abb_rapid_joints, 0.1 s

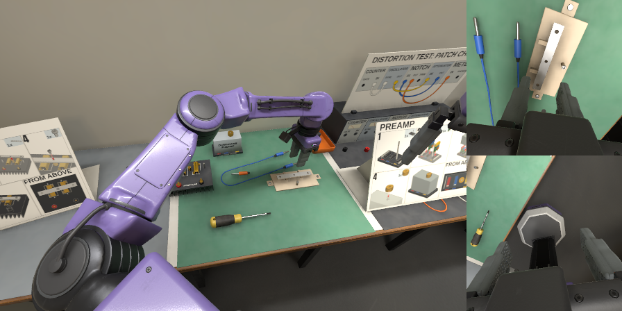R joints 146 23 59 83 101 117 -172, 477 -108 384, 0 0 -100, 0 -100 0, 94. L joints 105 16 60 56 -35 -93 24, 638 146 113, -1 0 -100, -60 -80 1, 38. Torso joints 727. Base. Head 36 46. Camera 116 46 623, 56 41 -72, 59 -81 0
T_ROB_R: MoveAbsJ [146.2,23.0,58.6,82.6,100.6,116.6,-171.9], vmax, fine, tool0;
T_ROB_R: g_MoveTo 94.0;
T_ROB_L: MoveAbsJ [105.1,16.5,59.5,56.4,-34.7,-93.2,23.8], vmax, fine, tool0;
T_ROB_L: g_MoveTo 37.8;
Set_torso [727.5];
Set_base [0.0,0.0,0.0];
Set_head [35.9,45.8];

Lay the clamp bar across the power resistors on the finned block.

T_ROB_R: MoveAbsJ [146.3,23.0,58.6,82.6,100.7,116.7,-171.9], vmax, fine, tool0;
T_ROB_L: MoveAbsJ [100.1,14.7,60.7,53.6,-39.2,-89.5,15.0], vmax, fine, tool0;
